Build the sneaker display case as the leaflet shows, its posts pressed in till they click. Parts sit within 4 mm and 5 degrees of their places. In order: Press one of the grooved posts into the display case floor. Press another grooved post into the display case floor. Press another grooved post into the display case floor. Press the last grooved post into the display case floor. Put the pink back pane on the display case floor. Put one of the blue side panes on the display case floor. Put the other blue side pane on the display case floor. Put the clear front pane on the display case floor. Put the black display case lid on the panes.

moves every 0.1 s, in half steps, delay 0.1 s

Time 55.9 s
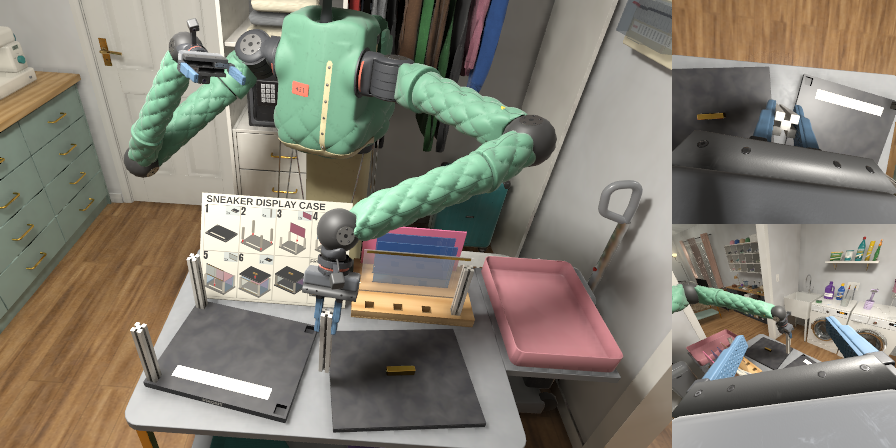C537 R435593510558507419421480442110e342692589 L500686399492591460402500520024e616608484

L413498432497504500500e388506452
L420510439497506500500
L436532451
L460540469
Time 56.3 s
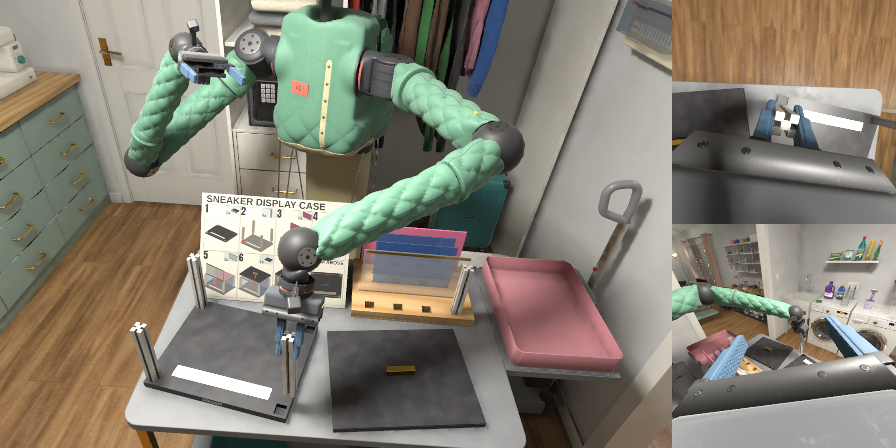C537 R435593510558507419421480442110e342692590 L483688385491591460403500523024e595609475

L481542488
L497526497
hold
hold
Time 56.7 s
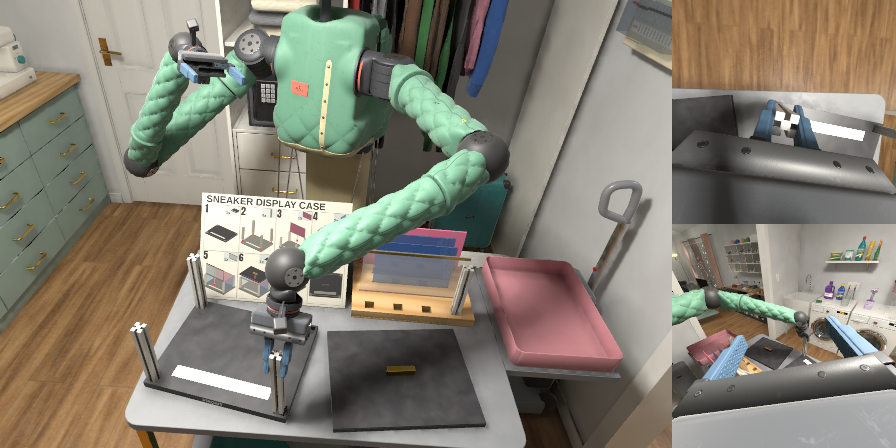C537 R435593510558507419421480442110e342692590 L479696382490591460403500523024e588614472

L501496504
hold
hold
hold
L500496503
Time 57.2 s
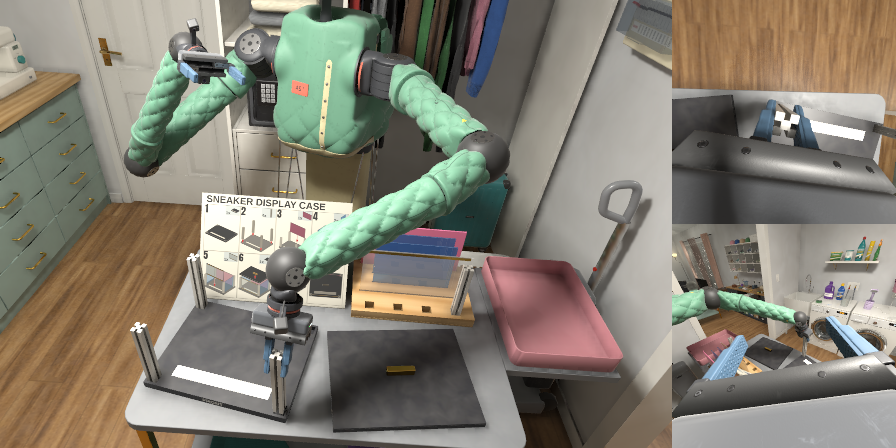C537 R435593510558507419421480442110e342692590 L479696382490591460403500523024e588614472

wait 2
L503498503
L503502503501500501500
L503504503
L500504503
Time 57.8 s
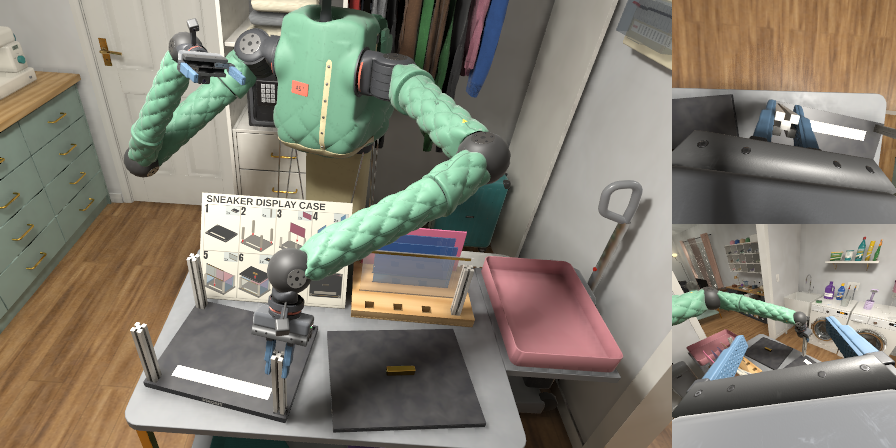C537 R435593511558507419421480442110e342692590 L479697382490591460403499523024e588614473

L500506503
L499510504
L499518504
L500524503
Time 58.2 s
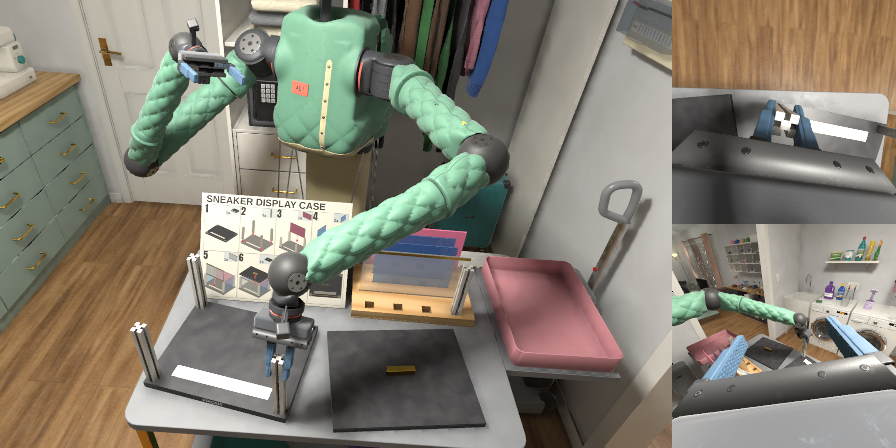C537 R435593510558507419421480442110e342692590 L479699382490591460403499523024e588615473

L500530503
L500532503
L500534503
hold
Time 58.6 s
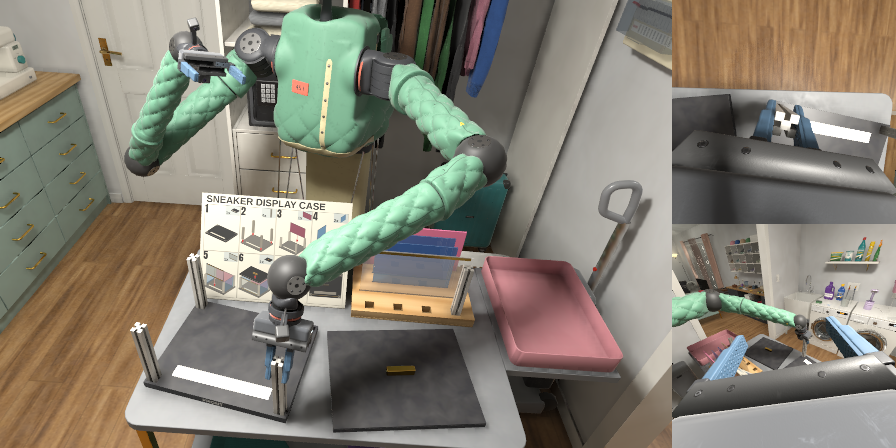C537 R435593511558507419421479442110e342692590 L479701382490591460403500523024e587617472

hold
hold
L501518501e483510495
L501504501
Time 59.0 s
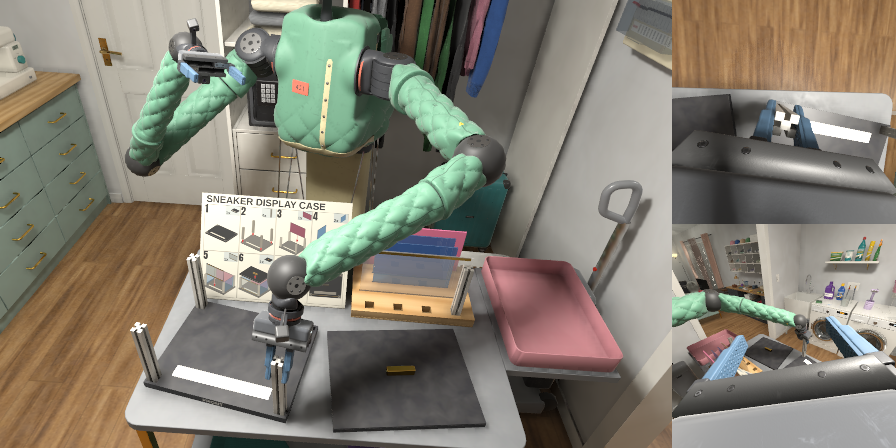C537 R435593511558507419421480442110e342693590 L479701382490591460403500523024e586617472

L501496501
L501490504
L501488504500500500500
hold
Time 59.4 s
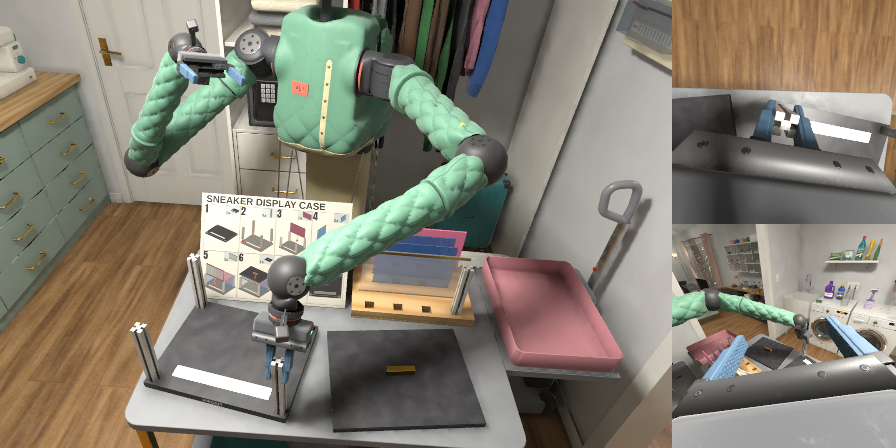C537 R435593510558507419421480442110e342692590 L479701382490591460403500523024e587616472

hold
hold
L500490503
hold
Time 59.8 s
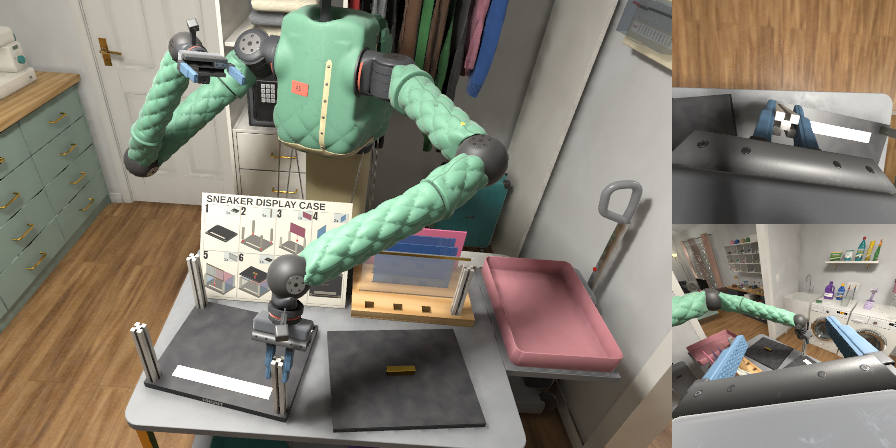C537 R435593511558507419421480442110e342692590 L479700382491591460403500523024e587616472

hold
L500496503
L500500503501500501528
hold
hold
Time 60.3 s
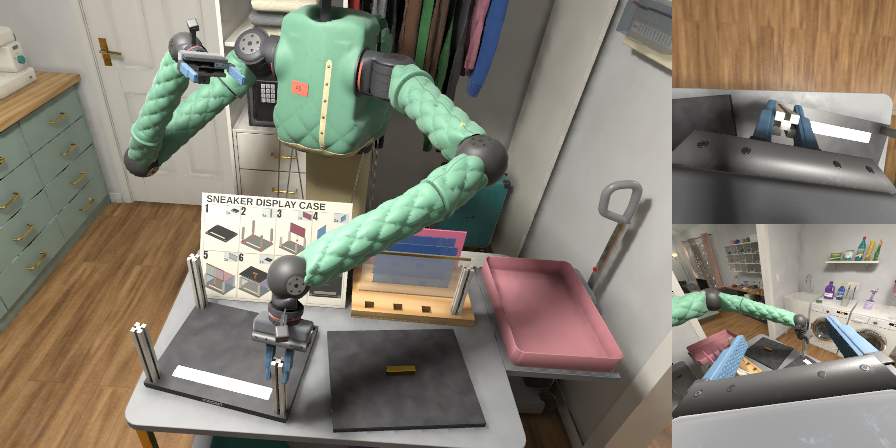C537 R435593510558507419421480442110e342692590 L479701382490591460403500523024e587616472

L500498506
hold
L500500503
L500494503
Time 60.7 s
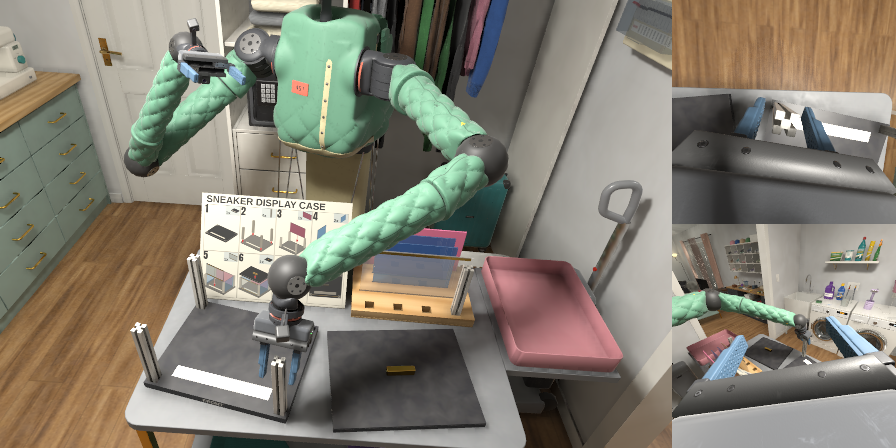C537 R435593511558507419421480442110e342692590 L479701382490591460403499523052e587616472

L500472503
L501446504
L506420508
L516410515e509466503
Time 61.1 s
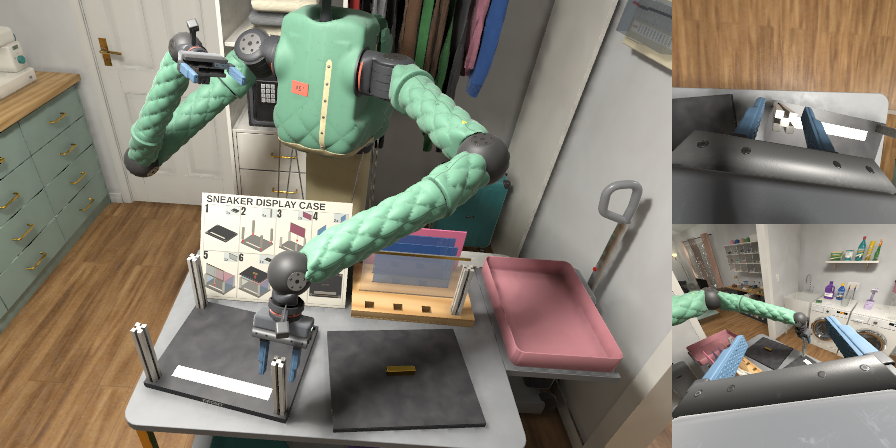C537 R435593510558507419421480442110e342692590 L480696382490591461403499523052e588614473

L543430531e536468512
L571462550500496500500
L590488562
L597494567500496500500
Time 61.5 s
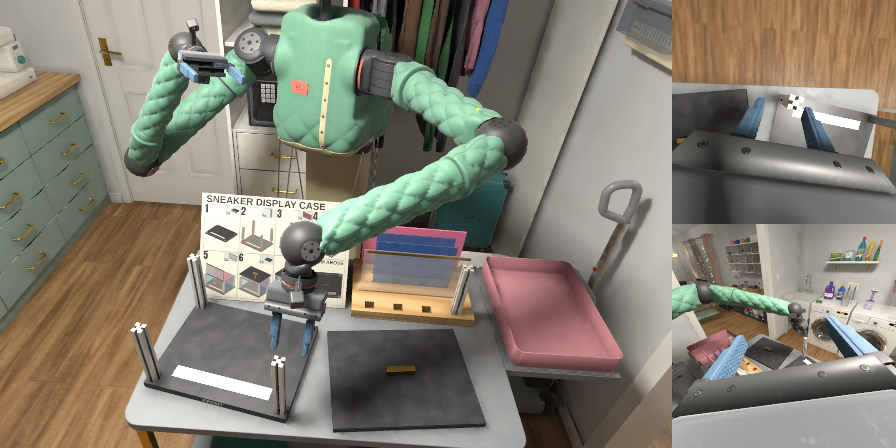C537 R435593511558507419421480442110e342692590 L488683388491591460402500522052e599607476

L600498567501496499500
L597500569501494499500e584506546
L596498568503494500500e583500550
L594498569
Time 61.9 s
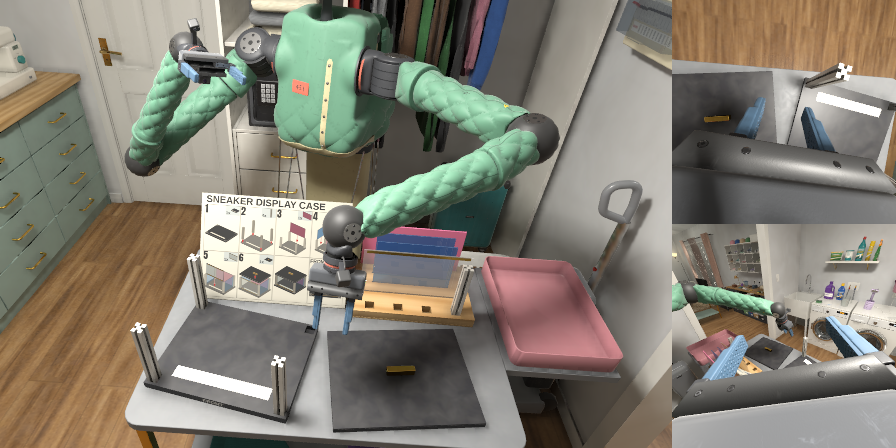C537 R435593510558507419421479442110e342692590 L508682401492591460402500519052e620607487

L597496569501496499500
L597498569501496499500
L599498568501494499500
L597498567e570508568
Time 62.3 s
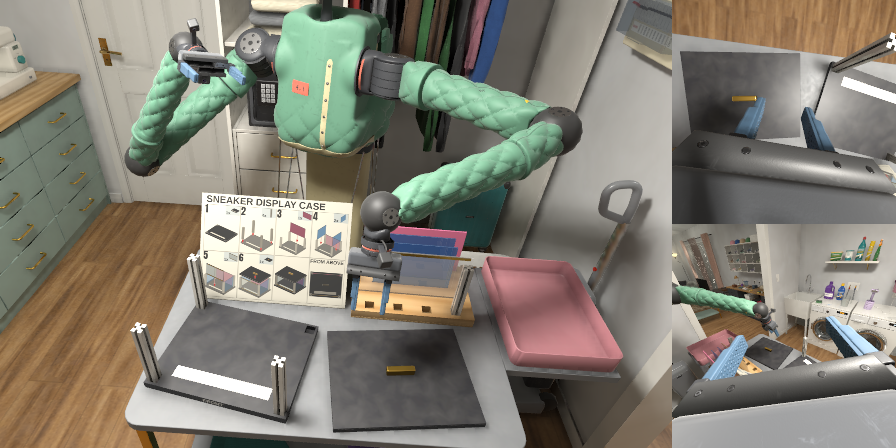C537 R435593511558507419421479442110e342692590 L528682415493592460401500516052e640609501

Re503504500 L594498567501496499500e569508573
L596496568501496499500e569512578
L597494569503494500500
L596498571501494501500
